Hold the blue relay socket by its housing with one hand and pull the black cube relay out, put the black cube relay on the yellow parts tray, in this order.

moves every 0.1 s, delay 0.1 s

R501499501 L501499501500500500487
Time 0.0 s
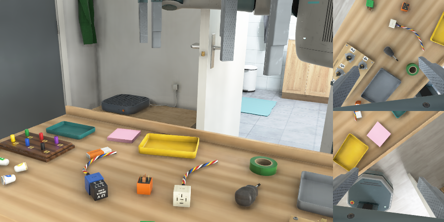C518 R488524485500600500469500595128e504485564 L534522382500600500469500595128e601490343

L491506503500506500500e493496503
Re500502499 L474518506500515500486e487490507
Re501501498 L457529508500524500500e478483512
L446537509500529500487e470481518
L441541509500532501500e462491524
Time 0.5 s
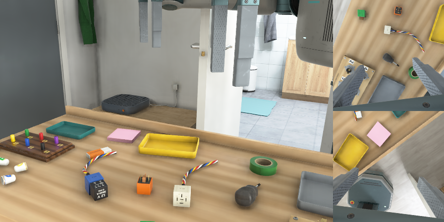C518 R488524485500600500469500595128e504485564 L525529384501600501487500599090e597487345

L439542509500534502488e458505528
L439543509499535502500e454515533
L438543510499535502488e453517538
L438544510499535502500
L438543510500534502500
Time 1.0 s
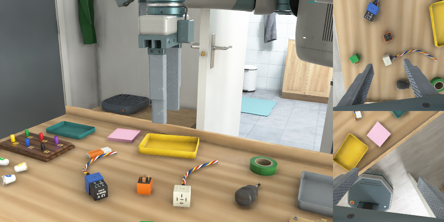C518 R488524485500600500469500595128e504485564 L498548388501600501537499593065e579488357

L441541510500533502500
L444540509499531502500
L449536508499529502500
L457530507499525502500
L465524506499520502500
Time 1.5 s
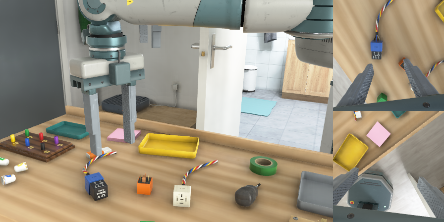C518 R488524485500600500469500595128e504485564 L473565391501600501575498566065e560495380

L477516504499514502500
L489509502
hold
hold
hold
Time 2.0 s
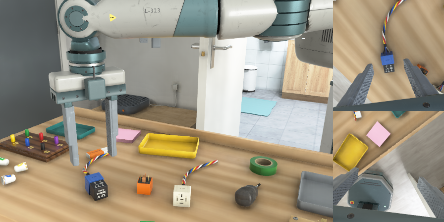C518 R488524486500600500469500595128e504485564 L465571392500600500585500553065e551498397

hold
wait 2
L504498502
L506498502
hold
hold
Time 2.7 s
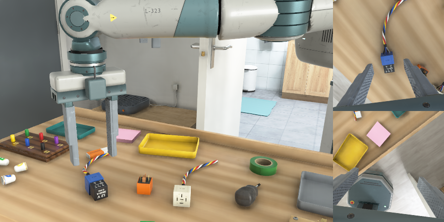C518 R488524486500600500469500595128e504485564 L465571393500600500585500553065e551498396

hold
L502501501500500500492
L500516501
L497533502500499500496
L498543502
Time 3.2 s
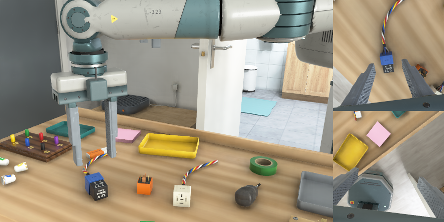C518 R488524486500600500469500595128e504485564 L465572392500600500584500553057e551499396

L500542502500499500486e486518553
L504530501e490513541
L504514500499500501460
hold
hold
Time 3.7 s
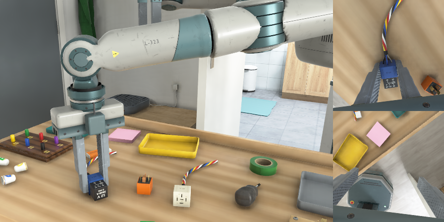C518 R488524486500600500469500595128e504485564 L464587393500600501584499554031e546505412

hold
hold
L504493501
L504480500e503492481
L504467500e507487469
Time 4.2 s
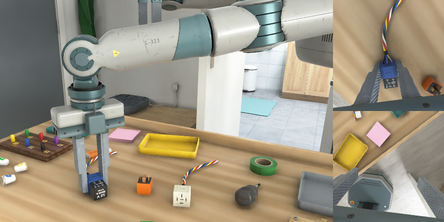C518 R488524486500600500469500595128e504485564 L463587393500600500584500554031e546505413

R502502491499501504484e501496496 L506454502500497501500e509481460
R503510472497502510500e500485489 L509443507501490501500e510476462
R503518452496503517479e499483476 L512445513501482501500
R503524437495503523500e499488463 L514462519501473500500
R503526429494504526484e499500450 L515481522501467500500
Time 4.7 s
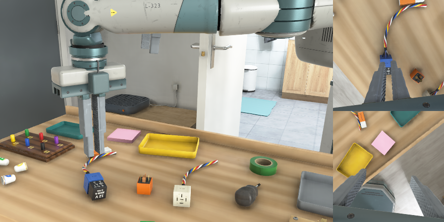C518 R488529475487599497471499596095e504482561 L465567395499600500576501565000e551497395

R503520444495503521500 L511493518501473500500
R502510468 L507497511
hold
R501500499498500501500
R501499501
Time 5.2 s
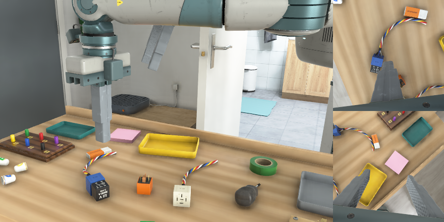C518 R488535458466594494475497597079e504481546 L468564400499600500554501584000e554495389

L502499501
hold
L501500499500501500540
L500504496500506500540
L498510492500512500540
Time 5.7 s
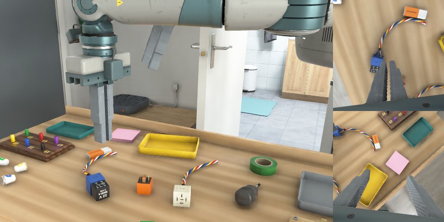C518 R489535458466594493475498597079e504481547 L468564400499600500555501583022e554495389

L496517488500518500519
L494522484500522500500
L494529484499523500500
L495534485499522500500
L497537490499515500500
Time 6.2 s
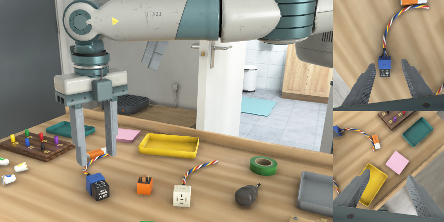C518 R488535458466594493475498597079e504481547 L465574394500600501576500565056e552499394

L499536494499508500500
L502530499
L504522501499501501484
L505513501
hold
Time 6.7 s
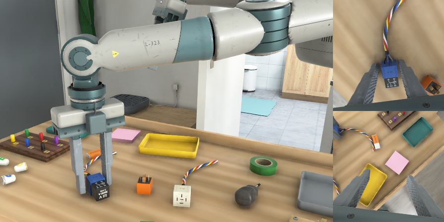C518 R488535458466594493475498597079e504481547 L464587392500600500583500556040e547506408

hold
L505499502500500500460
hold
hold
hold
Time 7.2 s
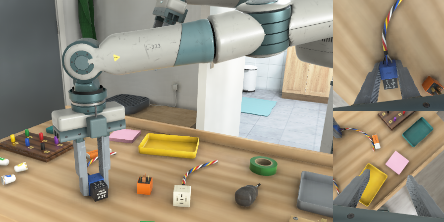C518 R488535458466594493475498597079e504481547 L464588392500600500583500556031e548507408

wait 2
L505496501
L504485501
L504470501500499500500
L505448503500496500500
L507434507500492501500e508468466
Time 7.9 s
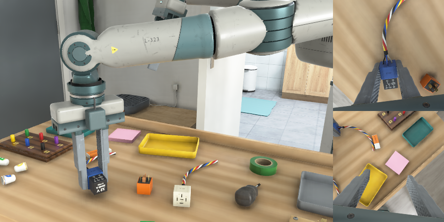C518 R488535458466594493475498597079e504482547 L464583392500600500582500557031e548505406

L511442514501482501500e510472468
R502500497500500501493 L514461520501472501500e509483475
R502507481499501507500 L516481525502465500500e508496483
R502514461497502514493 L515492526502462500500e508502487
R502516442495504521500 L515497527502461501500e504503490
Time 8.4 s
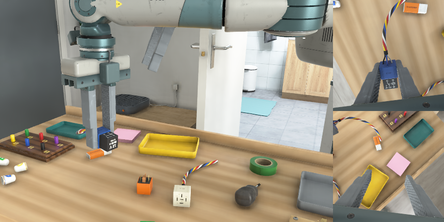C518 R489537455462592492475498597066e504482545 L468565399498600500558501581031e554496390

R504515431494504526494 L515499526501461501500e503502493
R505516427493504527500 L515498526501462501500e504504494
R506520429493504527500 L514498526501462501500e501505498
R505523440494503523500 L512498524501466501500e500506500
R504523454495502518500 L510499520501472500500e499503502
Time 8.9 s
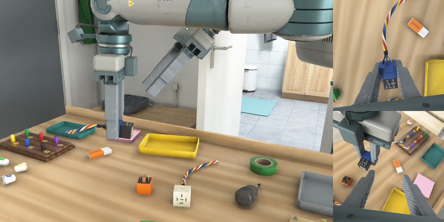C518 R490545425432572489483498598060e510487517 L473564410496600499504501600031e557497384

R503516473497501511500 L507499513501483500500
R502508488498500506500
L502498503500497500500
L501498502500499500500
hold
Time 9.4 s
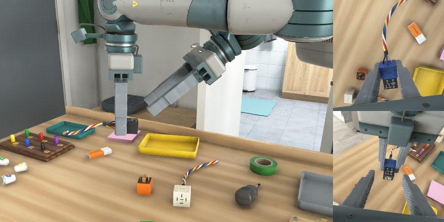C518 R491551416423562488484499599060e516493503 L475564414496600499484500599031e557497383

L501499501
hold
hold
R501498503 L500499501
hold
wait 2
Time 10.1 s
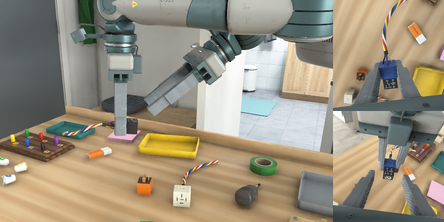C518 R491550416423562488484500599060e516493503 L475564414497600500484500599031e557497384

hold
R488512500499500503493
R476524498498500506490
R472531498498500506500
R476527498
R486517499
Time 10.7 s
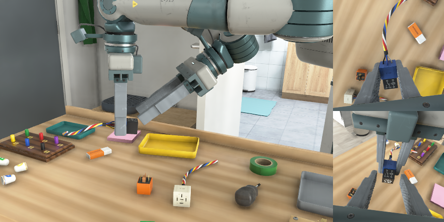C518 R484557415420558487484500599050e516497503 L475564414496600499484500599031e557497384

hold
R500501501
hold
R500500502500500500460
R500499502500500500460
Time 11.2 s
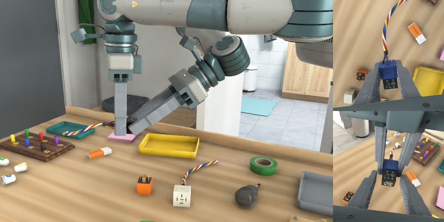C518 R481562415419557486484501599050e516500503 L475564414496600499484500599031e557497384

R500499502500500500460
hold
hold
hold
R501499501500500500460
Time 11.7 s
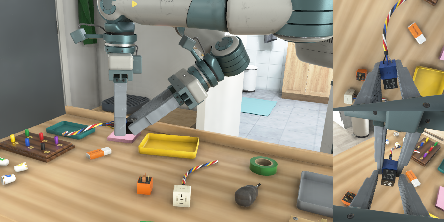C518 R481562415419557486484501599029e516500504 L475564414497600499484500599031e557497384

R501499501500500500490
R502499501500500500490 L500499501
R506499502500500500490 L497498501
R510499502 L494498500500499500500
R513500503 L492497499500493501500
R516500502 L491497498500489502500
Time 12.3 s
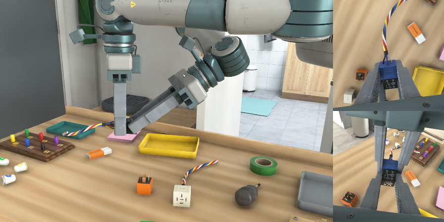C518 R481562415419557487484500599027e516500504 L475564414498600500484500599031e557497385

L491497498500495502500
R517500501 L491497498499505502500
L491497498498514503500
R517500501500500498500 L490497499498516504500
L491497498498507504500
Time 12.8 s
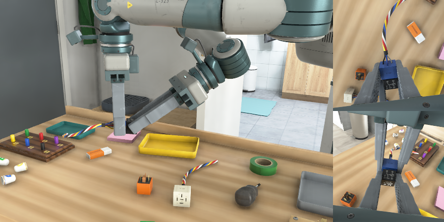C518 R481562415418555487484500599027e516500504 L475565414500600500487500599031e556497387

L491497497499494504500
R518499500 L491497495500485504500
L491497495501483504500
L491497496500493504500
Re502497496 L491497497499505504500
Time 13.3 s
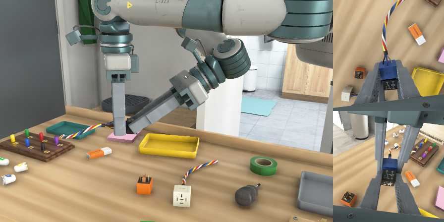C518 R481562415418555486484501599027e516500504 L474565414500600501478499598031e556498387

Re502492495 L491497498498514504500
R517499501e503491492 L491497499498516504500
Re502493495 L491497498498506504500
R516499501 L492497497499494504500
L499499499501485501500
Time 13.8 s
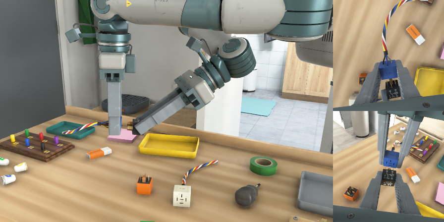C518 R485562415419557486484501599027e517498502 L472564413497600499491501600031e555497387

L501499500502483501500
R501499501 L501499501501493500500
L501498502499506500500
R502499501 L501498503498516500500
L500498503498517500500
